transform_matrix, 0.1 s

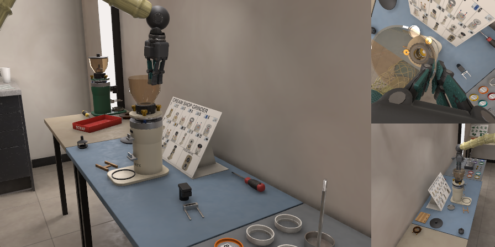R 687 -502 409, 0 11 -99, -4 -99 -11, 7. Base. Camera -242 -1423 594, 74 62 -27, 64 -77 -1
matrix: 0.999 -0.039 0.003 0.687 -0.039 -0.993 0.108 -0.502 -0.001 -0.108 -0.994 0.409; gripper: 0.007
base: 0.000 0.000 0.000

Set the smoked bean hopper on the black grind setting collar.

matrix: 0.999 -0.040 0.003 0.687 -0.040 -0.993 0.109 -0.501 -0.001 -0.109 -0.994 0.409; gripper: 0.026
